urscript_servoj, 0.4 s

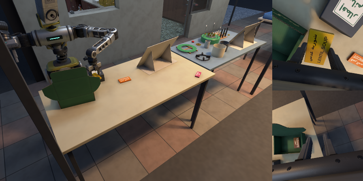R joints 106 65 -68 119 -91 101 53, 425 -269 395, 52 0 -85, 0 -100 0, 30. L joints 91 51 -101 111 -90 82 -106, 397 206 123, -6 0 -100, -25 97 2, 57. Torso joints 468. Base. Camera 1569 -20 881, -70 36 -62, 46 89 -1
servoj([1.8584, 1.1319, -1.1785, 2.0806, -1.5912, 1.7564, 0.9255]) # right
rq_move(186) # right
servoj([1.5924, 0.8907, -1.7677, 1.9392, -1.5685, 1.4319, -1.8417]) # left
rq_move(123) # left
set_torso([0.468])
set_base([0.000, 0.000, 0.0000])

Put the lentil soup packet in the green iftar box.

servoj([1.8577, 1.1328, -1.1784, 2.0804, -1.5909, 1.7556, 0.9246]) # right
servoj([1.5797, 0.5947, -1.7196, 1.7546, -1.5680, 1.4401, -1.9447]) # left
rq_move(128) # left
